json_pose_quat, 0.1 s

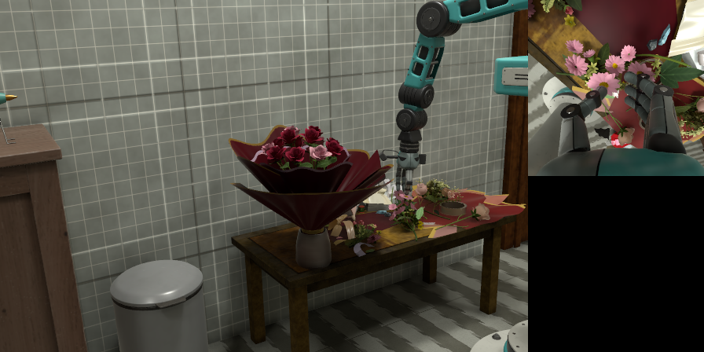R 483 128 121, 4 5 -100, 85 -53 1, 23, tips 0 -20 122, 19 18 123, 0 18 123, -19 18 123. Camera -714 1235 604, 86 -43 -25, -46 -89 -6
{"arm": {"position": [0.483, 0.128, 0.121], "rotation": [0.012, -0.875, -0.483, -0.032], "gripper": 0.023, "thumb": [0.000, -0.020, 0.122], "index": [0.019, 0.018, 0.123], "middle": [0.000, 0.018, 0.123], "ring": [-0.019, 0.018, 0.123]}}

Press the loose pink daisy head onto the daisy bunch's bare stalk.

{"arm": {"position": [0.484, 0.127, 0.125], "rotation": [0.018, -0.875, -0.483, -0.031], "gripper": 0.026, "thumb": [0.000, -0.023, 0.122], "index": [0.019, 0.021, 0.123], "middle": [0.000, 0.021, 0.123], "ring": [-0.019, 0.021, 0.123]}}
